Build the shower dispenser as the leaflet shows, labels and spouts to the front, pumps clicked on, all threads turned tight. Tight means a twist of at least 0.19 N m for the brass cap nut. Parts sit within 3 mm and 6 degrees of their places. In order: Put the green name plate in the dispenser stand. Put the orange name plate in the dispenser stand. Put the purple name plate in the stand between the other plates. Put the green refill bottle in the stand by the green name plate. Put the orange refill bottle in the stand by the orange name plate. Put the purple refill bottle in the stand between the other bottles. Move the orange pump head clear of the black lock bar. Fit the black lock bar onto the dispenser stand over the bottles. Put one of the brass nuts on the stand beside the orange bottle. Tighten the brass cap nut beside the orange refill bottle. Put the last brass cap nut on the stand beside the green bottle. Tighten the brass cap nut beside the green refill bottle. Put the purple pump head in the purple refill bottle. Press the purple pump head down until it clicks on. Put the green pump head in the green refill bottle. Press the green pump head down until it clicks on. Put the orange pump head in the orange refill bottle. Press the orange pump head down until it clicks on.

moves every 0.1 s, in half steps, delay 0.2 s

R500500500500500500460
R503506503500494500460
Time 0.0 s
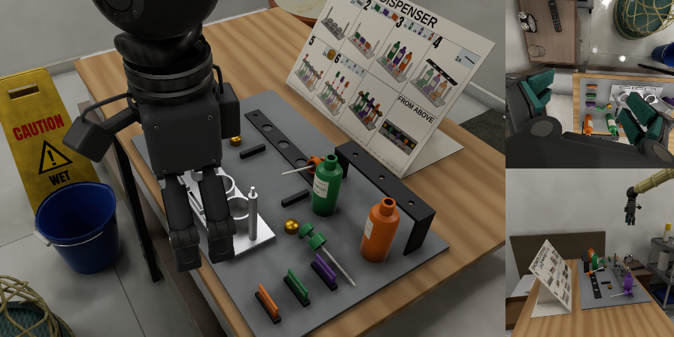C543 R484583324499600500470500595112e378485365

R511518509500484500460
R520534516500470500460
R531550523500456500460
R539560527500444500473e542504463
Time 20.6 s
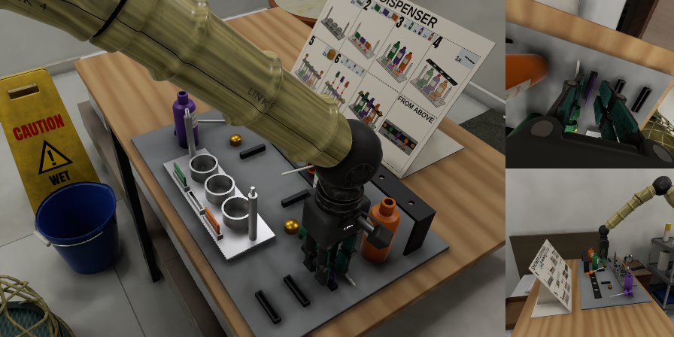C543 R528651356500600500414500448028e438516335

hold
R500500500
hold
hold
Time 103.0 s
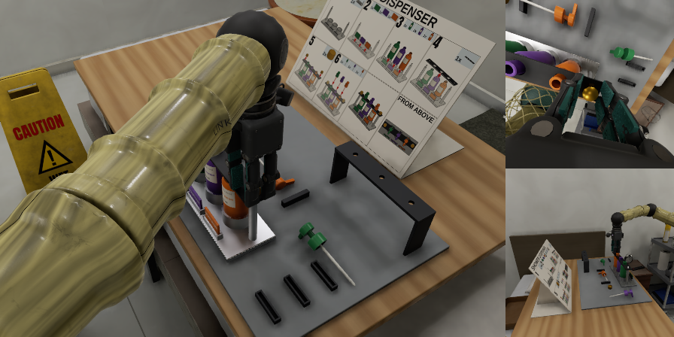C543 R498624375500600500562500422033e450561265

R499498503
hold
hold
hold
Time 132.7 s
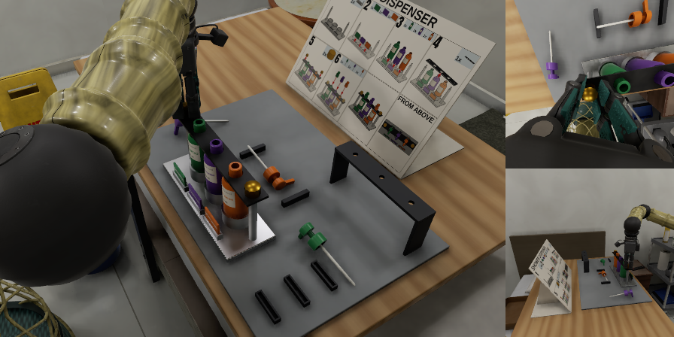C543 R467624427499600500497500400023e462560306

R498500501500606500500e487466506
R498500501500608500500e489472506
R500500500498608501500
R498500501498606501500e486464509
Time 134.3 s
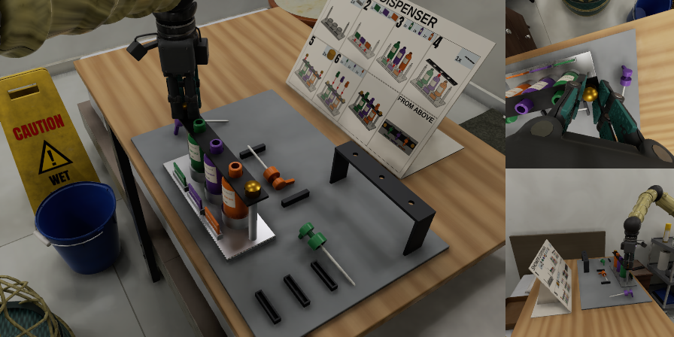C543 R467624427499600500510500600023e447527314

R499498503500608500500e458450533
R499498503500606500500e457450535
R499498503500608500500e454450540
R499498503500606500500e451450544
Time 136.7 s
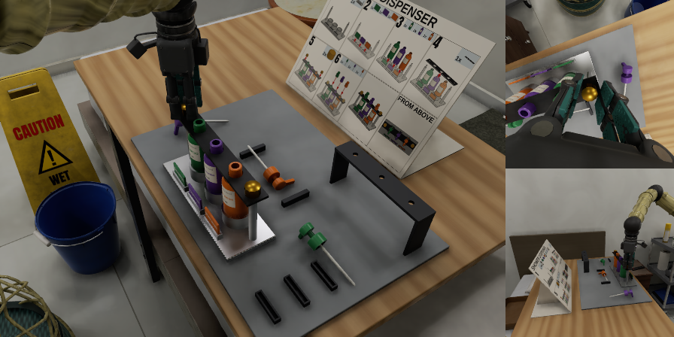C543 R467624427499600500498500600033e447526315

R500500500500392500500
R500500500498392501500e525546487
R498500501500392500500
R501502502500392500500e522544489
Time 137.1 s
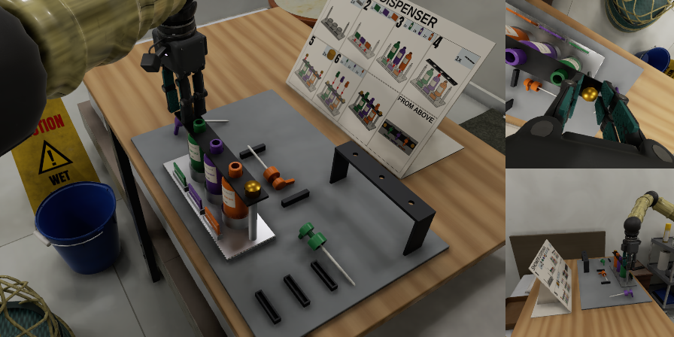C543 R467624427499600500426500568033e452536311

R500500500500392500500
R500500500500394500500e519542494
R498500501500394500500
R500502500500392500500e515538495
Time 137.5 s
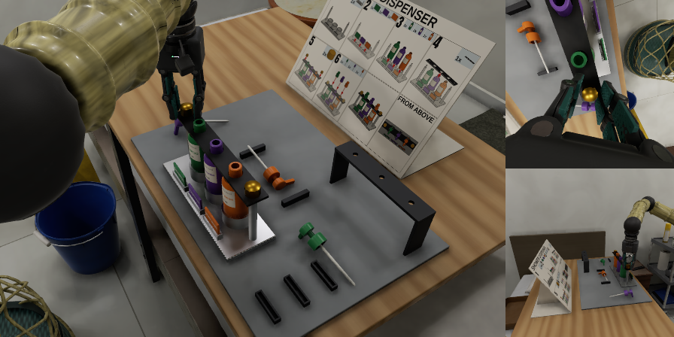C543 R467624427500600500400500494033e457545309

R500500500500394500500e515538495
R498500501500392500500
R498500501500392500500e512532498
R499500503500392500500
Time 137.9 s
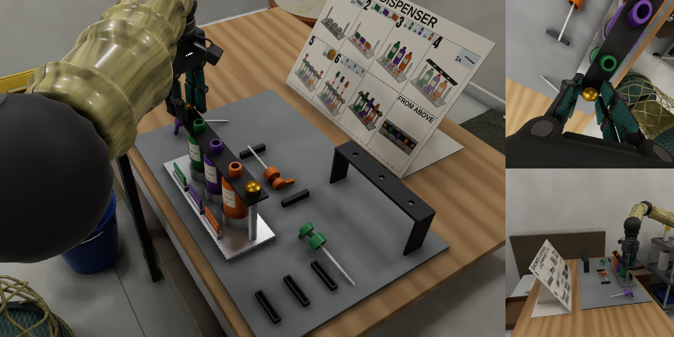C543 R467624427499600500435500424033e460554307

R500502500498396501500e511532501
R500500500500400500500
R500500500500398500500e510530499
R500498500500398500500
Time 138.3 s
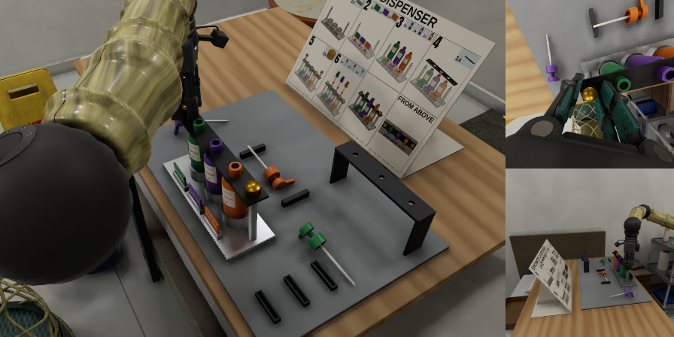C543 R467624427499600500509500400033e463560307

R500502500500398500500e508528499
R498500501501398502500e508530499
R498500501501396502500e508530499
R500500500500412500478
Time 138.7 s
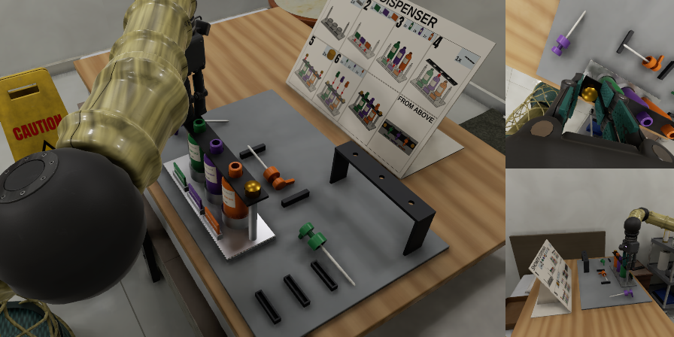C543 R467624427500600500575500434033e464565306

R500502500500454500500
R499500503500486500500
hold
R498498501500516500500e500500500
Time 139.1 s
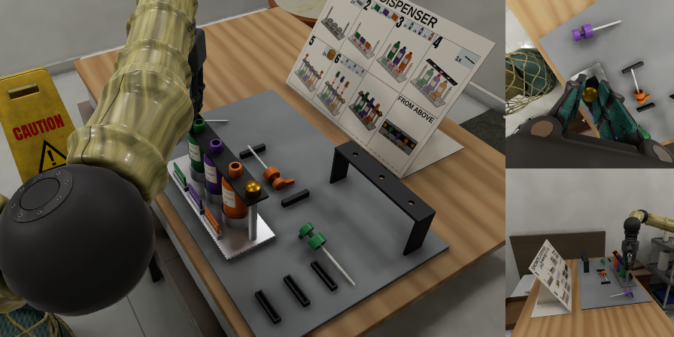C543 R467624427499600500598501479023e466570306

R498498501500556500500e498492501
R498500501500590500500
R498498501500602500500e492474503
R498498501498602501500e494480502
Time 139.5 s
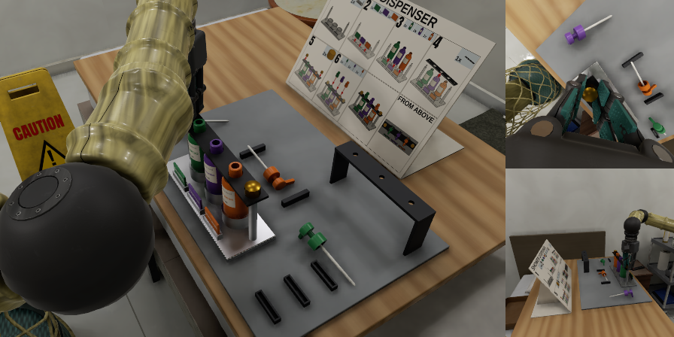C543 R467624427499600500588501453022e465569306

R500498500500602500500
R498498501499600498500e492474503
R500498500498602501500
R500498500498604501500e491472505
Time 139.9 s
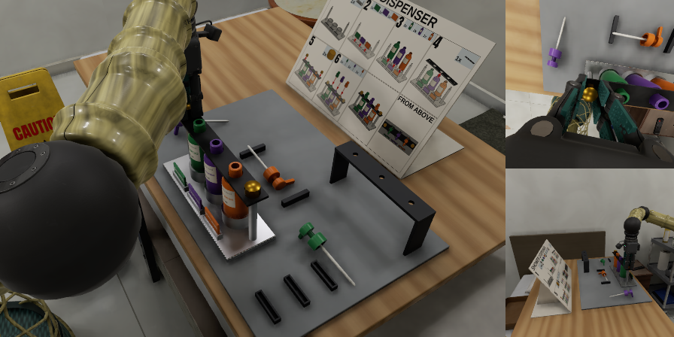C543 R467624427499600500531500405022e464563306

R498498501497604499500
R498498501500606500500e489468506
R500498500498608501500e489470506
R500498500498606501500e488468508
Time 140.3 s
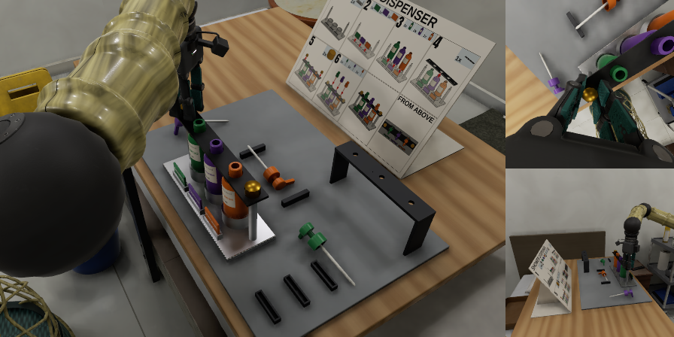C543 R467624427499600500455500410022e462557307

R500498500498606501500e485466507
R500498500498608501500e486466509
R498498501498608501500
R500498500498608501500e483460512
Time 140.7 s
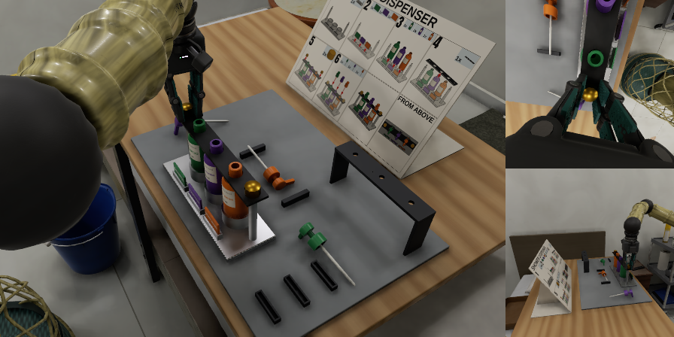C543 R467624427499600500405499470022e459550307

R500498500498608501500e483464512
R500498500498608501500
R500498500498608501500e480458515
R498498501498608501500
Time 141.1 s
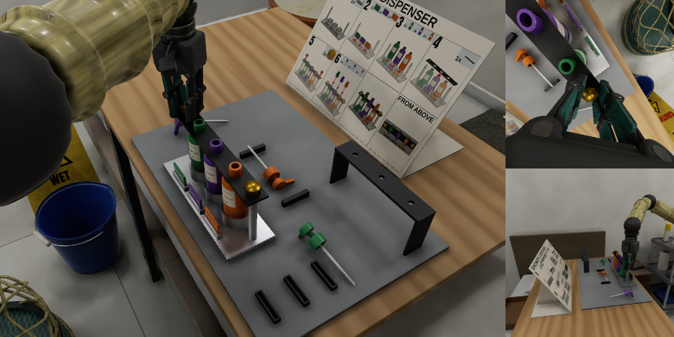C543 R467624427499600500413499548022e455542309

R498498501500608500500e476458516
R499498503500606500500
R500498500500608500500e471456520
R499498503500608500500
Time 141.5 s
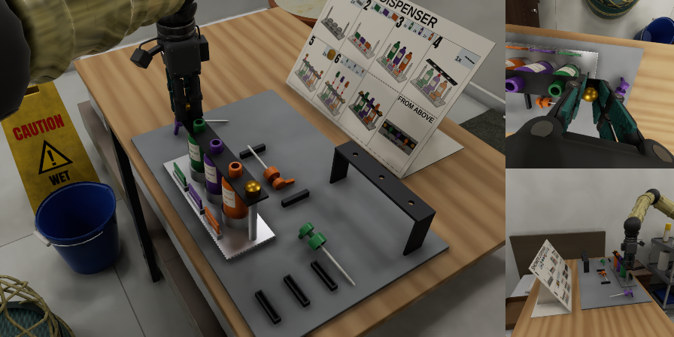C543 R467624427499600500474500597022e450533312

R499498503500608500500e466452526
R499498503500608500500e465454528
R499496503500606500500e462452532
R499496503500608500500e457450535
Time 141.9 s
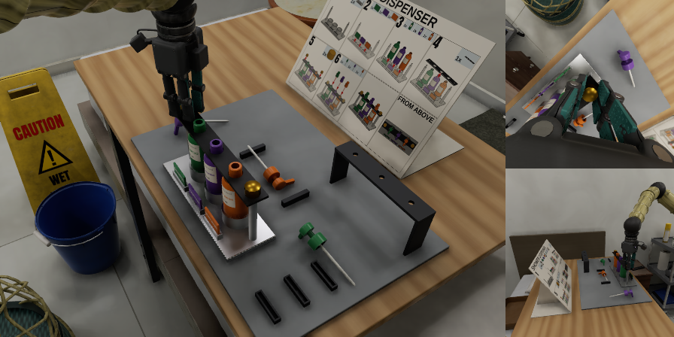C543 R467624427499600500552500585022e444522317

R499496503500608500500
R499496503498602501500e453452543
R499496503498566501500
R499496503500524500500
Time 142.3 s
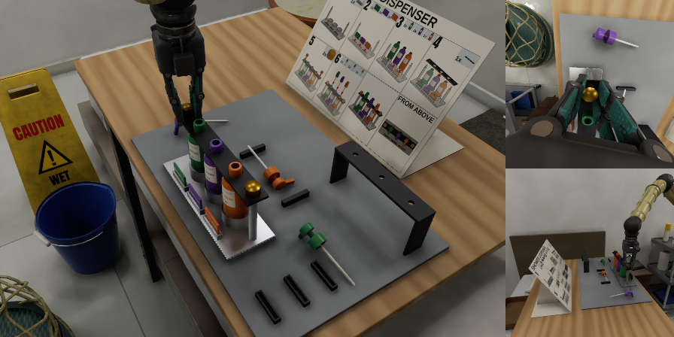C543 R467625427499600500598501522022e434512325

hold
hold
R499496503500498500511
hold
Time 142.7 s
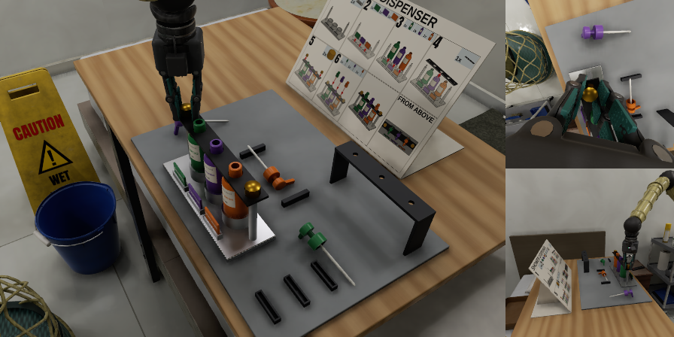C543 R467625427499600500600501501022e430508328

hold
hold
R502500499500480500500
R500500500500438500500e531530473
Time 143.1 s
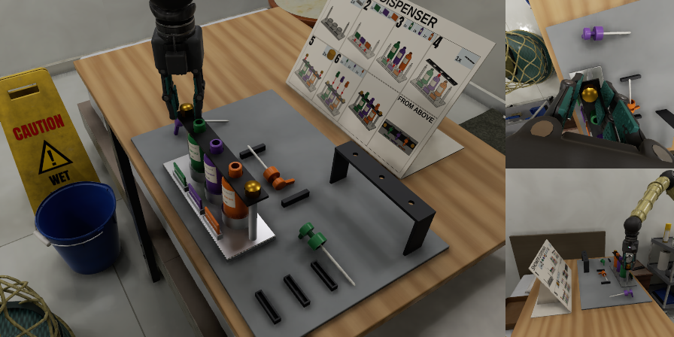C543 R467624427499600500600501502033e430508328

R499502498500406500500e548548459
R501502497500394500500e549554458
R500500500500392500500
R499500503500394500500e541550470
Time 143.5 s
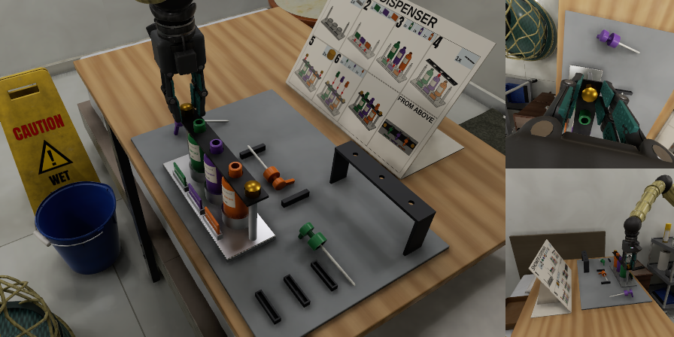C543 R467624427499600500587501550033e436513323

R498500501500392500500e541554472
R501502497500392500500e537552473
R500502500500394500500e533550479
R499500503500394500500e530548482
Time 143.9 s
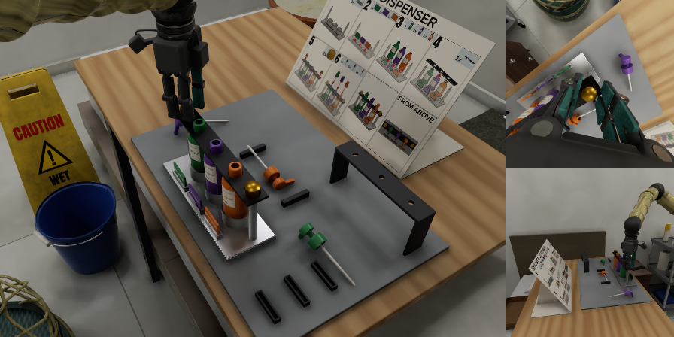C543 R467624427499600500523500597033e445524316

R498500501498392501500e528546484
R500500500500392500500
R500502500500394500500e523544488
R498500501500392500500
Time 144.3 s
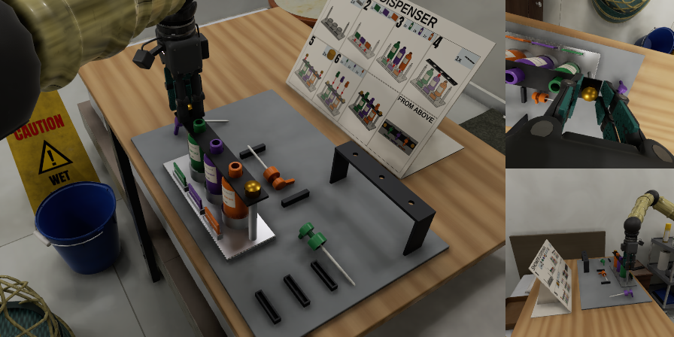C543 R467624427500600500446500584033e452535312

R500500500500394500500e520542489
R498500501500392500500e520542491
R498502501498392501500e519542494
R501500502500392500500
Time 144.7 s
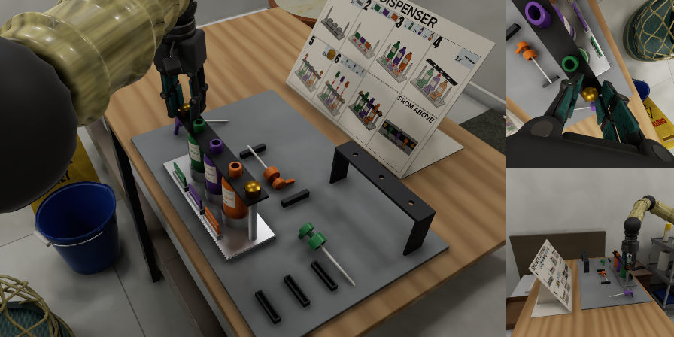C543 R467624427500600500402500520033e456543309

R500500500501392502500e515536495
R500500500500392500500e515538495
R500502500500392500500
R498500501500392500500e512532498
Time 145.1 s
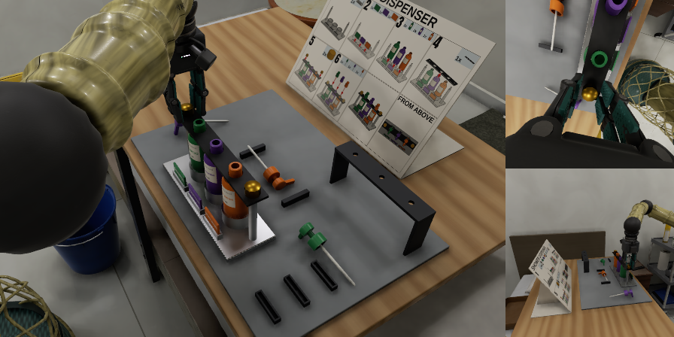C543 R467624427499600500418499443033e460552307

R498498501500394500500
R500502500500396500500e511534496
R501502502500396500500
R498500501500398500500e509528501
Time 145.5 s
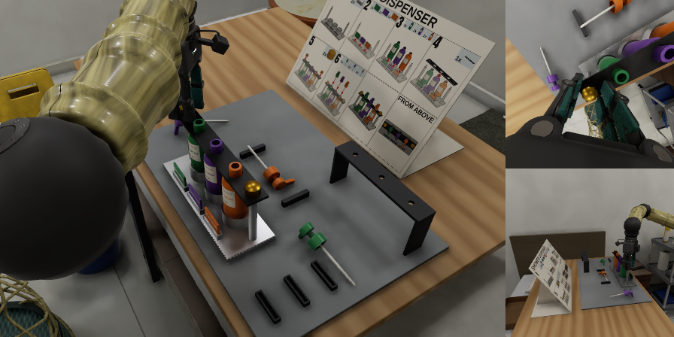C543 R467624427500600500484500401033e462558307

R498498501500398500500e508528499
R500500500500398500500
R500500500501398502500e508528499
R498500501501396502500
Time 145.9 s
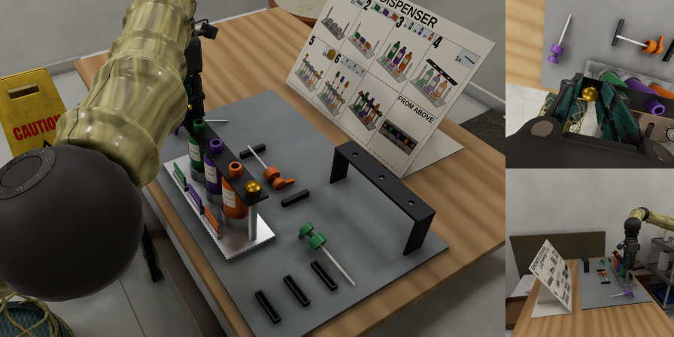C543 R467624427500600500557500418033e464565307

R500502500500406500478e507524502
R500500500500440500500
hold
hold
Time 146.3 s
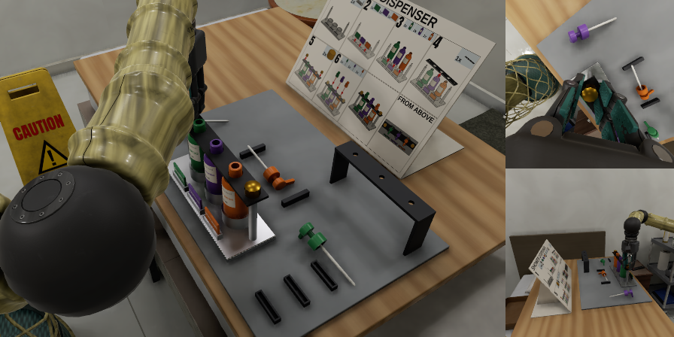C543 R467624427499600500597501475023e466570306

R498500501500508500500
R498500501500542500500e497492499
R498500501500580500500
R498500501500598500500e494478500
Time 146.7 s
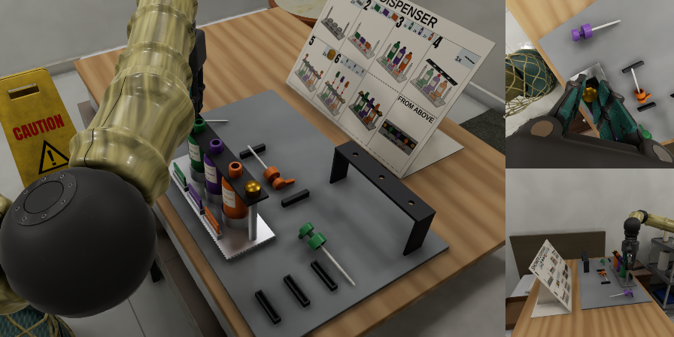C543 R467624427499600500596501473023e466570306

R498500501500604500500e494478502
R498500501500604500500e494478500
R498500501498602501500
R498500501498604501500e491470503
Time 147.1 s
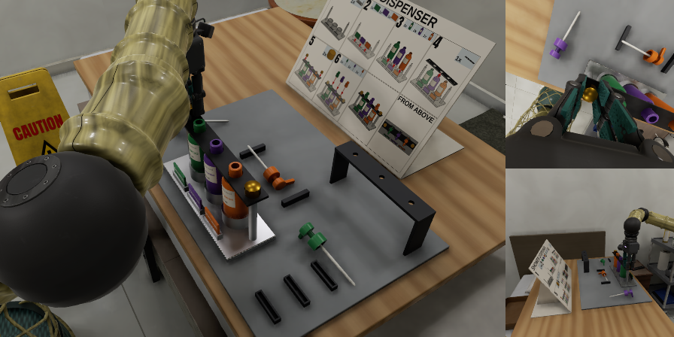C543 R467624427499600500554501416023e465566306

R498500501497604499500e492476503
R498498501498604501500
R498498501498604501500e491472505
R498498501498608501500
